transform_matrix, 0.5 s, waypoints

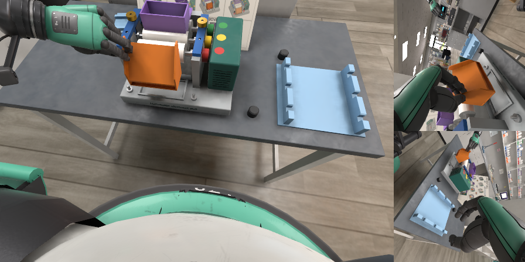R 331 -482 1124, 45 -4 -89, 16 99 3, 38, tips 15 21 124, 24 73 125, 6 73 125, -10 40 66, -21 39 60. L 408 237 1006, 50 -26 -83, 6 96 -26, 0, tips 15 -42 123, 24 -53 126, 6 -55 125, -10 -43 55, -22 -42 51. Base. Head 9 60. Camera 105 10 1298, 41 8 -91, 15 -99 -1
right matrix: -0.879 0.162 0.448 0.331 0.160 0.986 -0.042 -0.482 -0.449 0.035 -0.893 1.124; gripper: 0.038; thumb: 0.015 0.021 0.124; index: 0.024 0.073 0.125; middle: 0.006 0.073 0.125; ring: -0.010 0.040 0.066; little: -0.021 0.039 0.060
left matrix: -0.863 0.065 0.501 0.408 -0.076 0.964 -0.256 0.237 -0.499 -0.260 -0.827 1.006; gripper: 0.000; thumb: 0.015 -0.042 0.123; index: 0.024 -0.053 0.126; middle: 0.006 -0.055 0.125; ring: -0.010 -0.043 0.055; little: -0.022 -0.042 0.051
base: 0.000 0.000 0.000
head: 0.152 1.046

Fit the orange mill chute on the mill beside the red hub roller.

right matrix: -0.880 0.162 0.447 0.332 0.160 0.986 -0.042 -0.482 -0.448 0.035 -0.893 1.123; thumb: 0.015 0.020 0.124; index: 0.023 0.074 0.125
left matrix: -0.864 0.057 0.501 0.420 -0.083 0.964 -0.253 0.234 -0.497 -0.260 -0.828 0.970; thumb: 0.025 -0.086 0.092; index: 0.017 -0.025 0.110; middle: 0.004 -0.029 0.107; ring: -0.010 -0.044 0.055; little: -0.021 -0.042 0.051
base: 0.000 0.000 0.001
